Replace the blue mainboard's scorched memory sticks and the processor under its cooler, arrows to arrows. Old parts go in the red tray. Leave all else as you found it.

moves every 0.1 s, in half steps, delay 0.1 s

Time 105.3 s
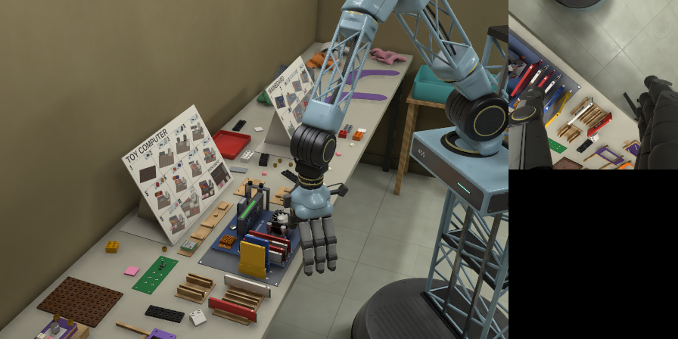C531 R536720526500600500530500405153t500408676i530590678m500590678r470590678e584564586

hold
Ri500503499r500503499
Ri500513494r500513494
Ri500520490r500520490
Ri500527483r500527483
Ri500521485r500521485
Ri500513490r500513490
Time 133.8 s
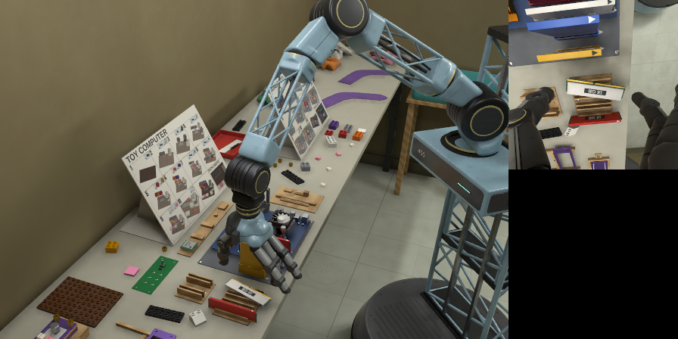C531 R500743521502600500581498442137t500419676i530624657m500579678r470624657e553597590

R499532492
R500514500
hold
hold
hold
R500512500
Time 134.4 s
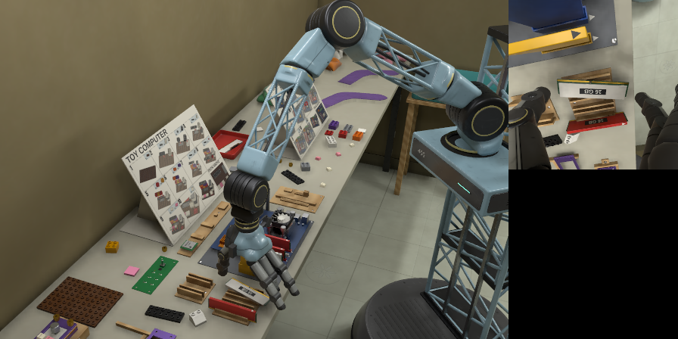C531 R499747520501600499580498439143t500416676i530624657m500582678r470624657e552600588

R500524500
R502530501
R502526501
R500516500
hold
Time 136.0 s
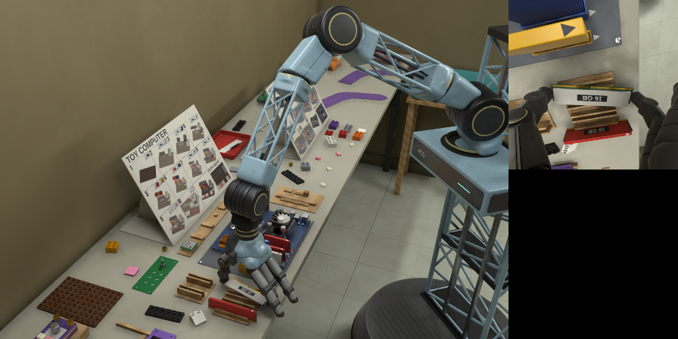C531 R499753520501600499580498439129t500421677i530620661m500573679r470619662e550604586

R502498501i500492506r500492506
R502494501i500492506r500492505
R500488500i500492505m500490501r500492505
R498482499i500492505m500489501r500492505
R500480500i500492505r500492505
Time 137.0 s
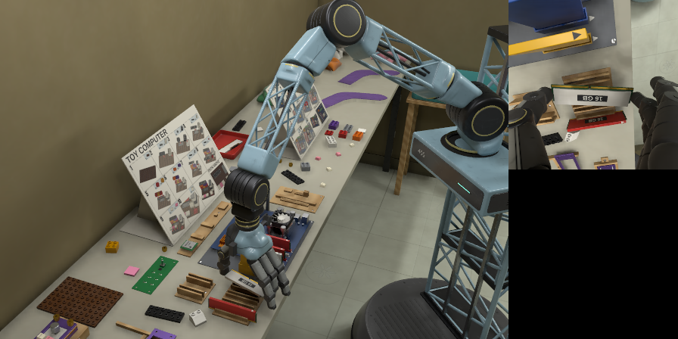C531 R499745520501600499580498440129t500422676i530597675m500573678r470595675e553599588

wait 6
R500500500
hold
hold
R502482511500486500500
R503464522500470500500
R507450530498460499500
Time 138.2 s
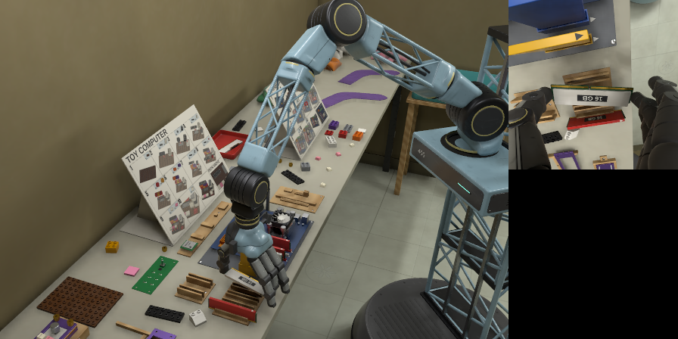C531 R499742522501600499584499445129t500422676i530595676m500573678r470595676e554596591

R509446534498456499500
R506444535500452500500
R508448536501452498500
R506460535501452498500
R508474536500452497500
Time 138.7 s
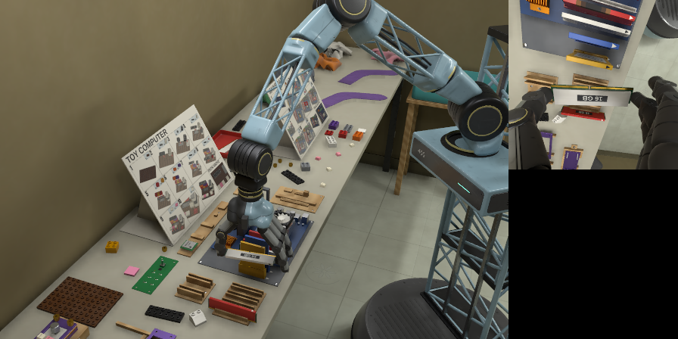C531 R502728531502600500599498486129t500422676i530595676m500573678r470595676e558589605

R508486536498454499500
R508494536500454500500
R507500533501452498500e497508543
R506500535501452498500e497510543
R506500535500454500500e501506541
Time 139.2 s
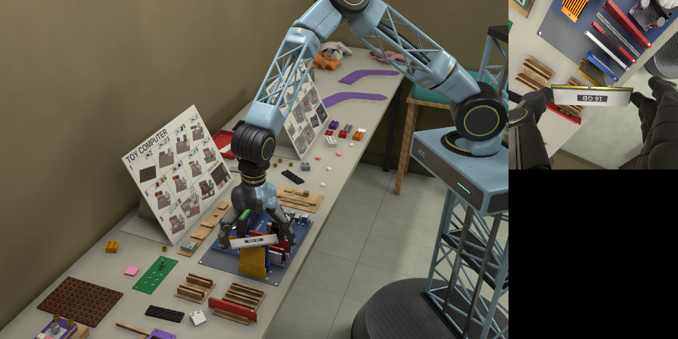C531 R504726541502600501595498531129t500422676i530595676m500573678r470595676e559590617

R509502532500460500500
R506510519500476500500
R502518507
R500514500
hold
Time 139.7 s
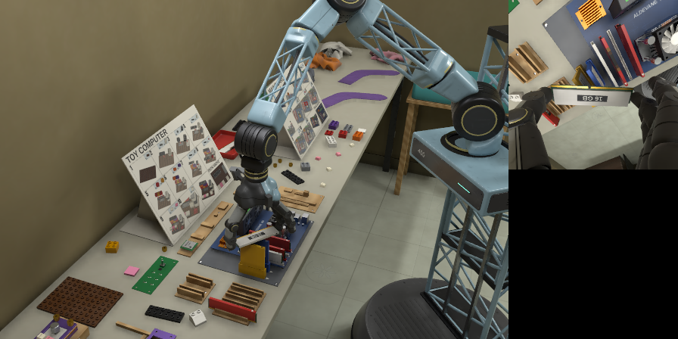C531 R505728546502600501585498553129t500422676i530595676m500573678r470595676e558591621

R500498500500500500500
hold
hold
R500504500
R500508500
R500508500
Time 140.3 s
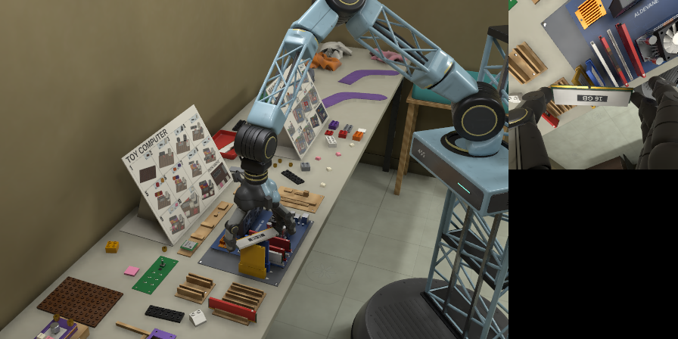C531 R505729546502600502585498553129t500422676i530595676m500573678r470595676e558592621

R500506500
R500504500
R500504500
hold
hold
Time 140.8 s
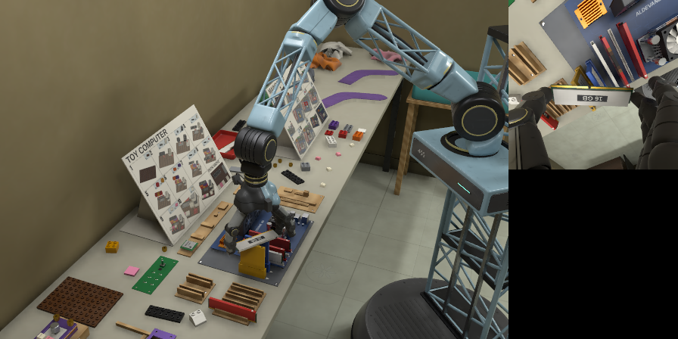C531 R505731546502600501585498553129t500422676i530595676m500573678r470595676e557592621

hold
Rt500504501m500495501
R500498500t500499500m500500501
Rm500501500
R500500500t500499500
R500500500t500499500m500501500
Rt500499501i500502499r500502499
Rt500495501i500504498m500505500r500504498
R500500500t500492501i500515492m500510500r500516492
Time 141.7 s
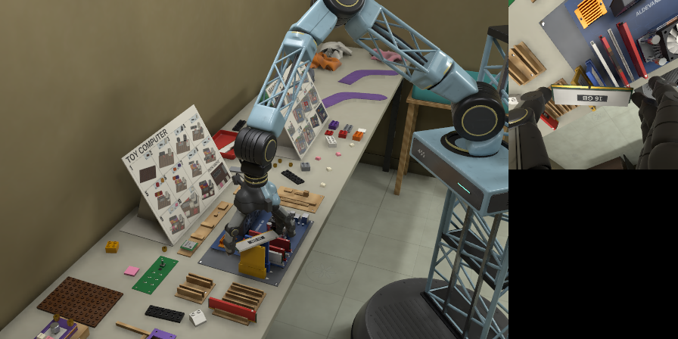C531 R505730546502600501585498553134t500419676i530596675m500576678r470595675e557592621

R501500498506500505500t500493500i500520488m500508500r500520489
R502500497516500509500t500497500i500519488r500516490
R502500494522500514500i500513491r500514490
R502502494524500515500t500501500i500509493r500510492
R502502497528498516500
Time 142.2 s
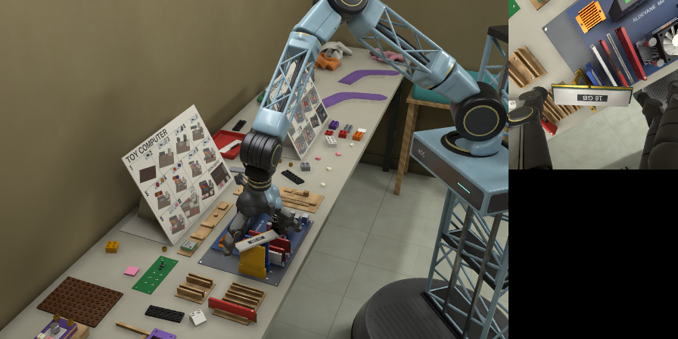C531 R505731546494599513585498553151t500412676i530621660m500585678r470621661e559588609

R504500495531498519500r500502498
R505502494532500521500r500504496
R505502494533500523500i500501499
R504502495535500524500
R502502494538500523500r500503497e503520407
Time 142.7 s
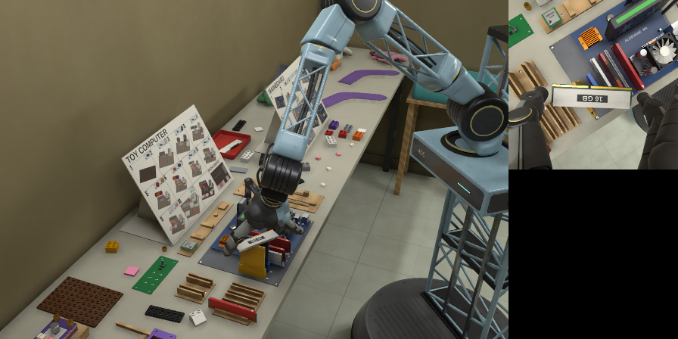C531 R505731545478589539585498553150t500412676i530624658m500585678r470622660e562586585

R502504494538500523500
R502506494538500523500
R505506494539500525500
R504504495538498526500r500503497
R502506497538498526500
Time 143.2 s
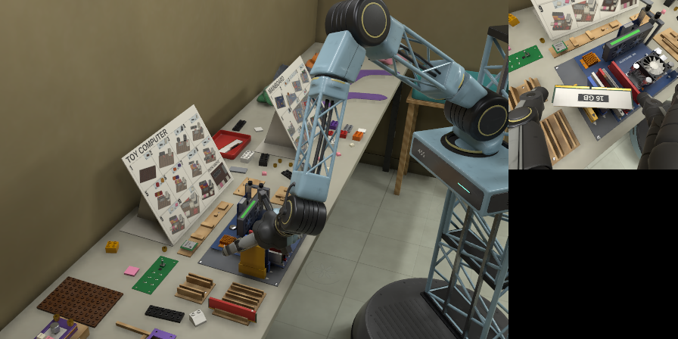C531 R506732544463568563585499552150t500412676i530624657m500585678r470621661e562594565

R502506497538500523500
R504508495538500523500r500503497e501570423
R502508497535500524500
R500508500533500523500r500503497
R501506498530500520500r500506494
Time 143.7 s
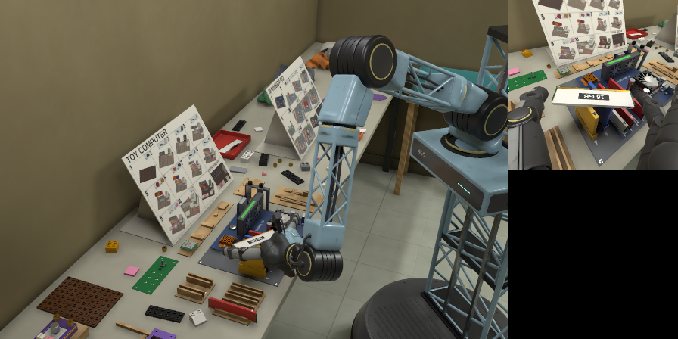C531 R506733544450531581585500552150t500412676i530624657m500585678r470618663e563613540

R501506498528498519500
R501506498525498516500
R500506500524500515500e516554449
R502504501519500512500e525542446
R501502498512500507500
